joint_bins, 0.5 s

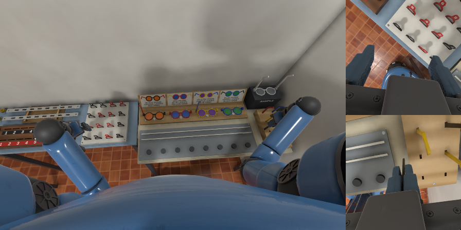R joints 47 13 100 6 -107 -46, 396 -528 133, 13 0 -99, 1 -100 0, 8. L joints 33 -8 137 0 -106 0, 369 398 212, 32 20 -93, 53 -85 0, 94. Torso joints 755. Base. Camera 94 -5 856, 47 -3 -88, -6 -100 0

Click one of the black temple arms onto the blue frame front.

71 117 143 121 127 183 0 128 128 128 128 128 128 255 128 128 128 128
